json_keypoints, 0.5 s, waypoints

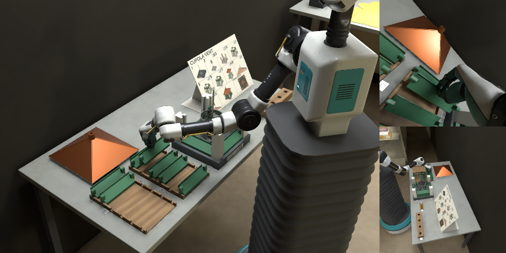R 541 -329 102, -14 -11 -98, 65 -76 -1, 0, tips 15 38 124, 24 52 126, 6 52 125, -10 41 58, -21 40 52. Base. Camera 675 1102 1222, -17 -80 -58, -98 20 1
{"arm": {"points": [558.1, -316.0, 220.2, 534.7, -321.1, 102.1, 547.6, -336.4, 101.9], "thumb": [15.2, 38.4, 124.3], "index": [23.6, 51.7, 125.6], "middle": [5.9, 51.7, 125.2], "ring": [-9.8, 40.5, 57.8], "little": [-21.1, 40.2, 52.3]}, "base": [0.0, 0.0, 0.000]}

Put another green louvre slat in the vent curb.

{"arm": {"points": [539.2, -348.7, 314.4, 521.0, -351.0, 195.3, 540.0, -357.1, 194.2], "thumb": [16.3, 49.6, 120.5], "index": [22.2, 46.7, 123.4], "middle": [5.5, 47.0, 122.8], "ring": [-10.0, 41.8, 56.5], "little": [-21.3, 41.5, 51.1]}}
